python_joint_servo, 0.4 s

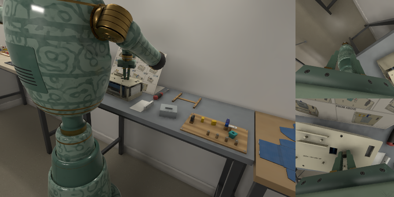R joints 61 13 -73 92 101 -123 94, 419 -17 973, 0 0 -100, 37 -93 0, 13. L joints 99 98 -113 138 104 -94 107, 254 387 1023, 0 0 -100, 61 -79 0, 38. Torso joints 429. Base. Camera -461 -666 1332, 80 43 -42, 50 -86 7
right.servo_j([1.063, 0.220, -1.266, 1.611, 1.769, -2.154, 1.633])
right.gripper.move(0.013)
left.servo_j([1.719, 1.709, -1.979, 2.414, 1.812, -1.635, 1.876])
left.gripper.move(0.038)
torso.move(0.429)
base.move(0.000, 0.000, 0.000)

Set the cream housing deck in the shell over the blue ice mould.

right.servo_j([1.046, 0.216, -1.270, 1.609, 1.744, -2.138, 1.623])
right.gripper.move(0.000)
left.servo_j([1.719, 1.710, -1.979, 2.414, 1.811, -1.635, 1.876])
base.move(0.000, 0.000, -0.001)
